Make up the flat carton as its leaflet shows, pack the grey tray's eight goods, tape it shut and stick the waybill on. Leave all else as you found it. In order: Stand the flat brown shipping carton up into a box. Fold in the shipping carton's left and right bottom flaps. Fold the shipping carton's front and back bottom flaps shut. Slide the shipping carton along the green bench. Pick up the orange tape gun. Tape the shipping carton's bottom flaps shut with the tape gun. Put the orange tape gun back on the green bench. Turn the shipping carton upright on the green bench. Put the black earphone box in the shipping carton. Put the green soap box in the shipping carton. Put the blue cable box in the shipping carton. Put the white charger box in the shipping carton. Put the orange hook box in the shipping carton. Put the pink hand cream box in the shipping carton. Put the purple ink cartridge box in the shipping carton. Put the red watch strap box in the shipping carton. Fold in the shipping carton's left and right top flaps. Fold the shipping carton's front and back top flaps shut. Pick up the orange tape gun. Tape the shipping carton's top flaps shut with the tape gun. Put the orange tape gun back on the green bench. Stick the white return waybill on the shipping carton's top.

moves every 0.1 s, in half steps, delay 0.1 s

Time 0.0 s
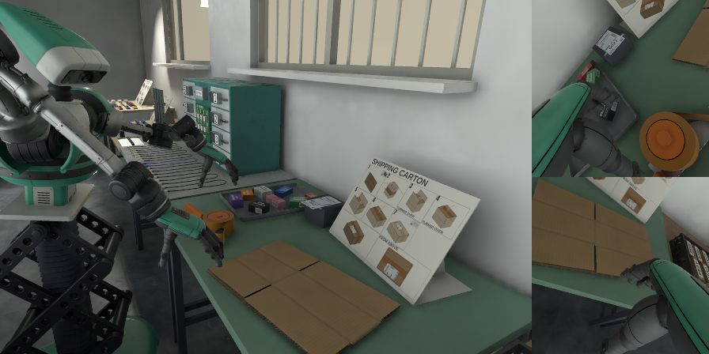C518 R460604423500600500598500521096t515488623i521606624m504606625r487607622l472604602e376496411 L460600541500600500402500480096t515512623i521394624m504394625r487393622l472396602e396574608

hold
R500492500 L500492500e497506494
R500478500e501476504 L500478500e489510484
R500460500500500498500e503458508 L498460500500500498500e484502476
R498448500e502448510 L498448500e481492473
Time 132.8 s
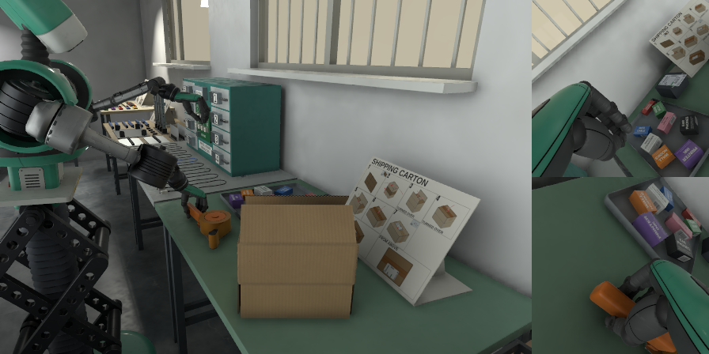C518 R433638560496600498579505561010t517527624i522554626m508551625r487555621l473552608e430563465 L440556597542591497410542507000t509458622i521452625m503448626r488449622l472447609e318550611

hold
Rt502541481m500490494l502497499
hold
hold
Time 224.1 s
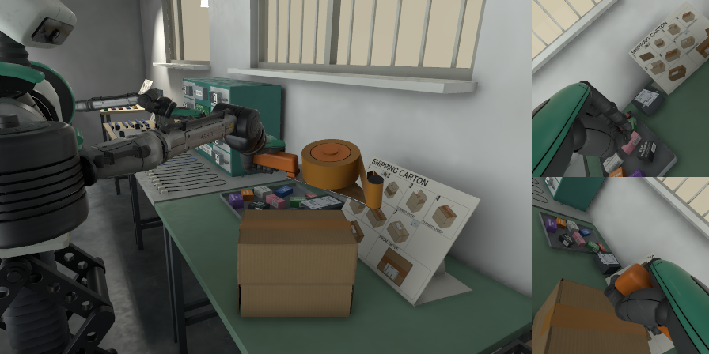C518 R496561437510595529532469589000t540570599i520536577m506534577r493530576l482528575e446524323 L448563549542591502409542495000t515459624i522449626m504451625r488449622l472410609e323539547

Li499503499 B508561500
B507559500
B507556500
B507552500
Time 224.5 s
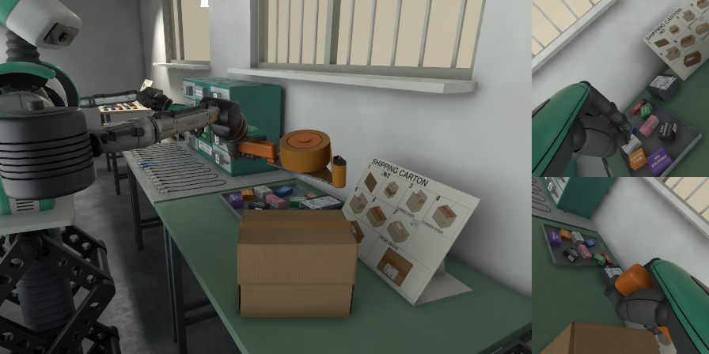C518 R487561462510595529532469589000t540570599i520536577m506534577r493530576l482528575e437524348 L438563574542591502409542495000t515459624i521449626m504451625r488449622l472410609e313539571

B506548500
B505543500
B505537500
B504531500
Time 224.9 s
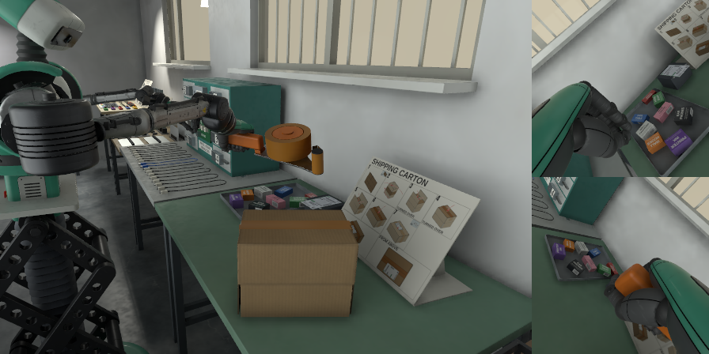C518 R479561481510595529532469589000t540570599i520536577m506534577r493530576l482528575e429524368 L431564593542591502409542495000t515459624i521449626m504451625r488449622l472410609e306539591

B503525500
B502518500
B501510500
hold
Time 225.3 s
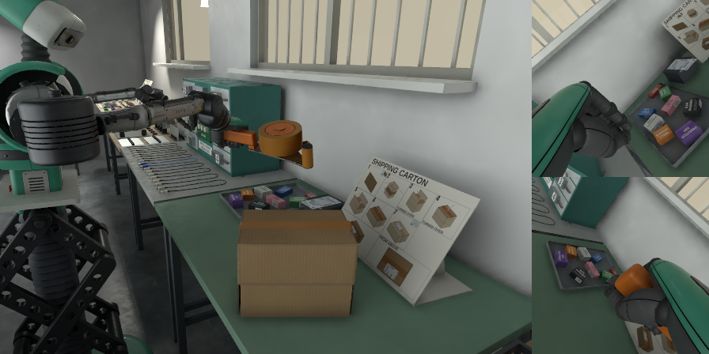C518 R476561490510595529532469590000t540570599i520536577m506534577r493530576l482528575e425524379 L428564602542591501409542495000t515459624i521449626m504451625r488449622l472410609e302539602

hold
hold
hold
hold
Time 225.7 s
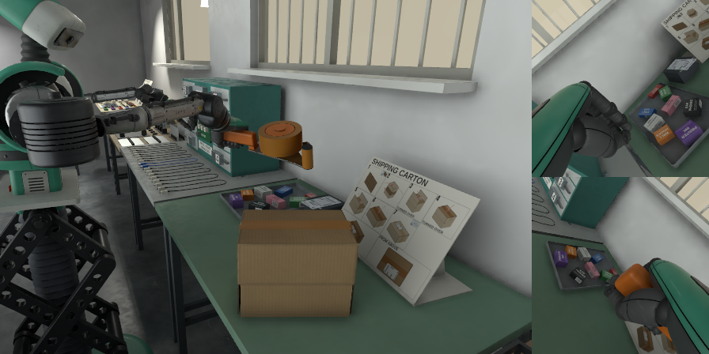C518 R476561489510595529533469589000t540570599i520536577m506534577r493530576l482528575e425524379 L428563601542591502409542496000t515459624i521449626m504451625r488449622l472410609e301539602

hold
hold
hold
hold
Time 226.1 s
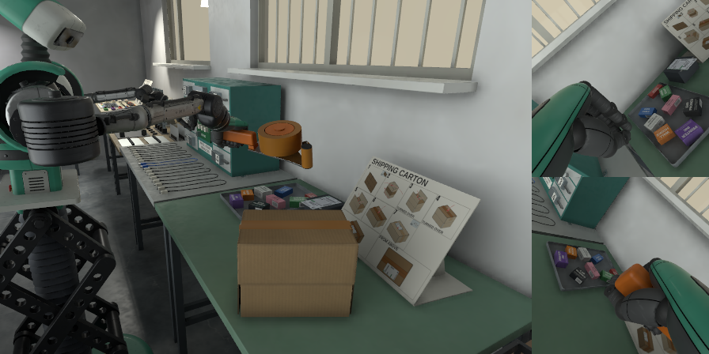C518 R476561490510595529532469589000t540570599i520536577m506534577r493530576l482528575e425524379 L428563602542591502409542495000t515459624i521449626m504451625r488449622l472410609e301539602

E510512
E533536
E557561
E568572
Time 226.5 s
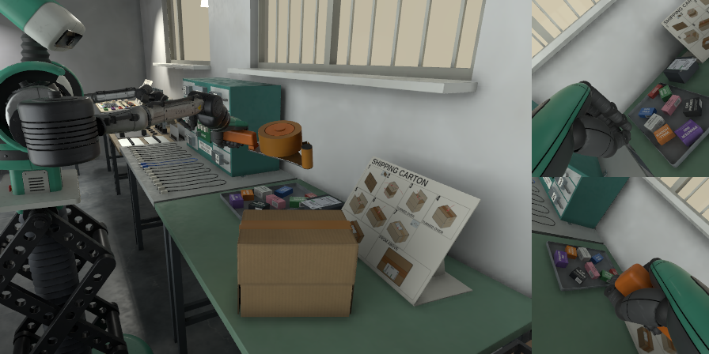C518 R476561490510595529532469589000t540570599i520536577m506534577r493530576l482528575e425524379 L428563602542591502409542495000t515459624i521449626m504451625r488449622l472410609e301539602

E556560
hold
hold
hold
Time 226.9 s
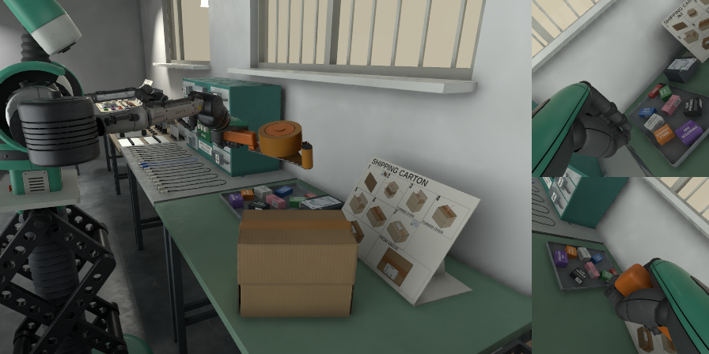C518 R476561490510595529532469589000t540570599i520536577m506534577r493530576l482528575e425524379 L428563602542591502409542495000t515459624i521449626m504451625r488449622l472410609e301539602

hold
hold
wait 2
R480522535
R463550569495500497500
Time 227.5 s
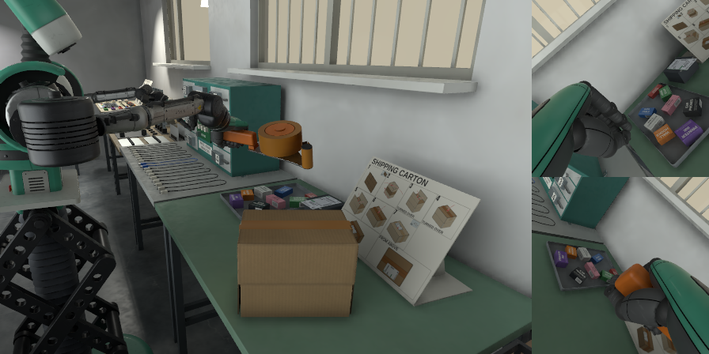C518 R476561490511595529533469589000t540570599i520536577m506534577r493530576l482528575e425524379 L428563602542591502409542496000t515459624i521449626m504451625r488449622l472410609e301539602

R453562584494500499500
R455560585493502501500
R453560584495502502500
R452560581495504502500
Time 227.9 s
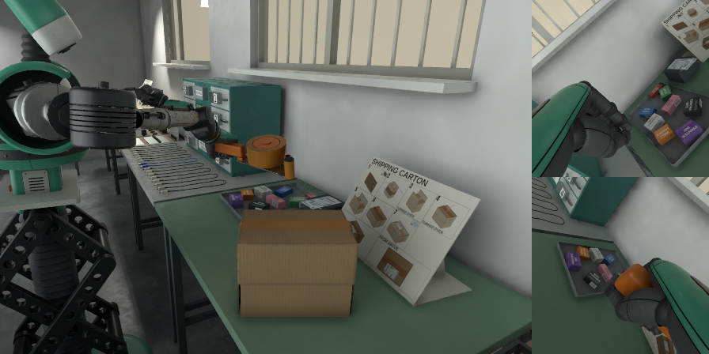C518 R466575508508596526534473590000t540570599i520536577m506534577r493530576l482528575e436521389 L428563602542591502409542495000t515459624i521449626m504451625r488449622l472410609e301539602

R451560578494506503500e558510585
R451560578494508506500e552518591
R450560580493508508500e545528594
R449560579492510509500e537536597
